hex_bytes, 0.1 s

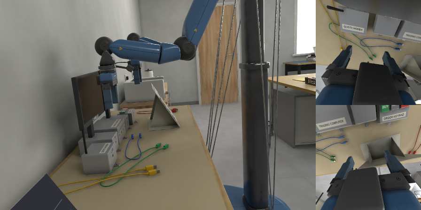R -122 138 1402, 0 100 0, 4 0 100, 94. L -202 178 998, 0 100 0, 4 0 100, 94. Base. Camera 411, -2 20 98, 100 9 0

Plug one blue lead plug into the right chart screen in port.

7FE8038438008008000007FF804838800800800000800800800
